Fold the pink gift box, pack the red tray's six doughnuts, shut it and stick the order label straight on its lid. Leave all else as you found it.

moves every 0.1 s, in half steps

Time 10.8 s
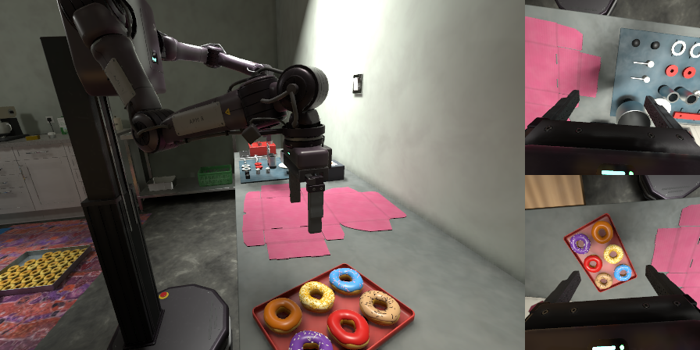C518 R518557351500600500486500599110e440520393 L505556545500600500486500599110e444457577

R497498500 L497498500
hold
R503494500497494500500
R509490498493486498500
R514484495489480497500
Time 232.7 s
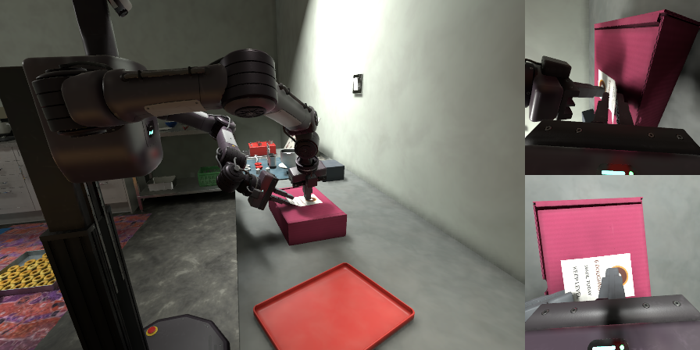C518 R536591445507593536598486517000e496499359 L520587435583549526452587491014e458535505

R497494500 L470478497
R494478500 L464472503500500500504
R485468498 L464468520
R472472493 L463466537500500500506e475488544
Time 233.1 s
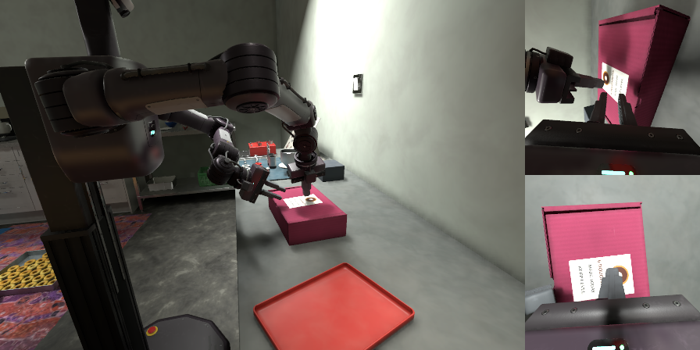C518 R534587445506593536598487517000e496497358 L513581438583549525451587490024e455537509

R458482490 L465464551
R449490489 L468464560500500500506
R454498491 L469464561
R461502493 L472466558
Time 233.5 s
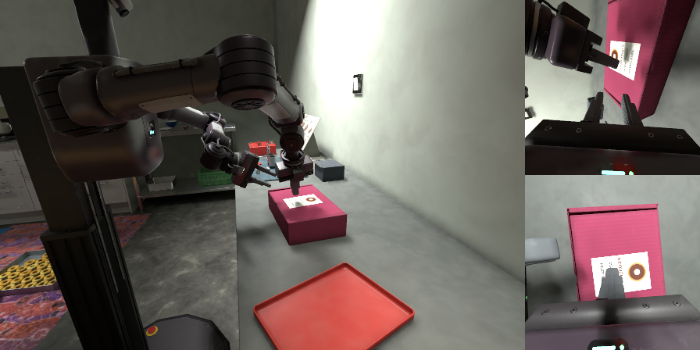C518 R524585443507593536598486517000e495495352 L506573451583550525451587490030e446532523

R469508493 L483478535
R478512493 L494492511
R487518495
R494522497 L500500497
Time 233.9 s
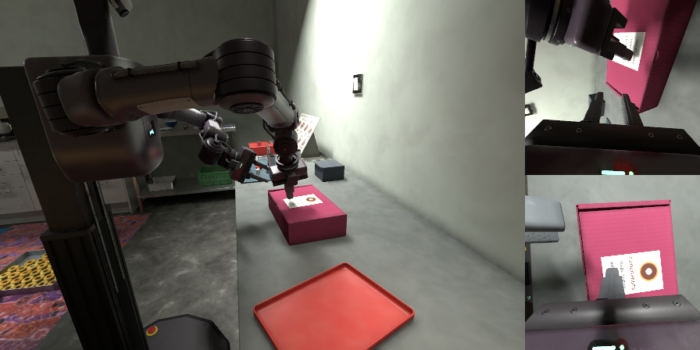C518 R521589442507593536598487517000e495497350 L505572454583550525451587490030e442531527

R496524498
R496520498
R497512500
R497508500
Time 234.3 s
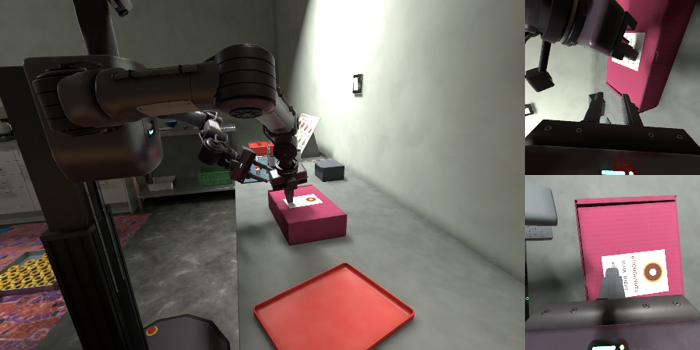C518 R520591442507593536598486517000e495499351 L505572454583550525451587490030e442531527

hold
R497504500
R497488500
R499468496500500500510
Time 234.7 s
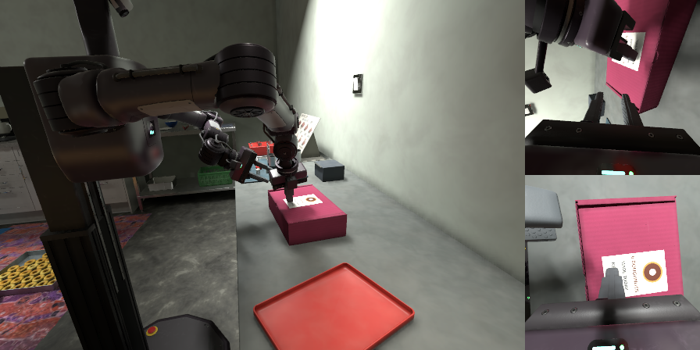C518 R520590442506593536598487517000e495498351 L505572454583550525451587490030e442531527

R505452485500500500508
R510450469500500500517
R518452451
R522454439501500501529
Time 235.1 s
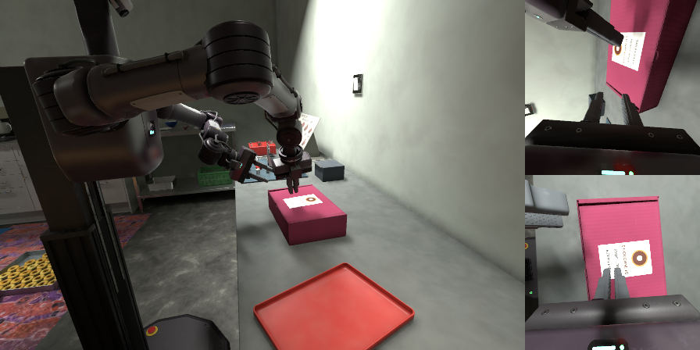C518 R524579434507593536598486517009e493493344 L505572454583550525451587490030e442531527

R527454435
R525454433500498500524
R527454435
R525458439
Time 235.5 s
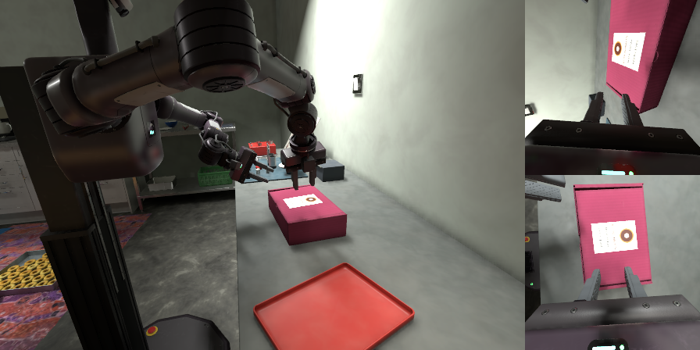C518 R530569419506593537597487518040e489488332 L505572454583550525451587490030e442531527

R514474462
R502492487
hold
hold
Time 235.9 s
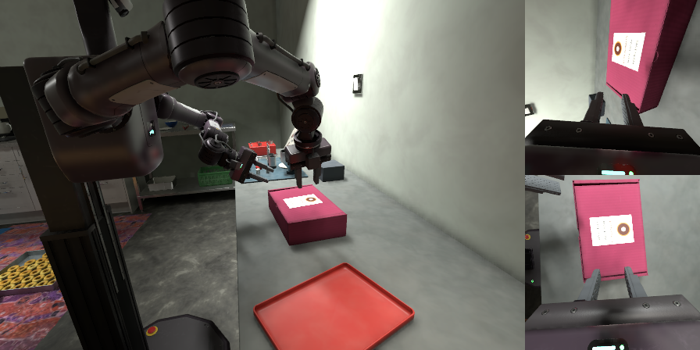C518 R531567416506593536598487518040e487487329 L505572454583550525451587490030e442531527

hold
R497498500
L496500498
hold
hold
